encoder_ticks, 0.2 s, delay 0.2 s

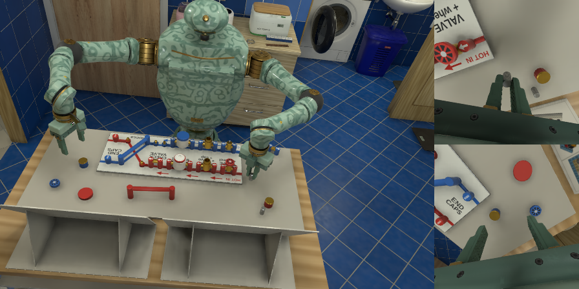R joints 124 55 -109 77 -115 114 -83, 559 -408 173, -1 1 -100, 91 -42 -1, 69. L joints 105 40 -90 89 129 -113 53, 560 223 112, 1 1 -100, 54 84 2, 14. Torso joints 255. Base. Camera 1419 24 1045, -73 5 -68, -3 99 11
3456,2676,811,2924,745,3341,1106,69,3239,2502,1024,3062,3512,763,2656,14,255,0,0,2048

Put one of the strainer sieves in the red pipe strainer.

3456,2676,811,2924,745,3341,1107,69,3318,2382,968,3141,3570,808,2955,0,255,0,0,2048
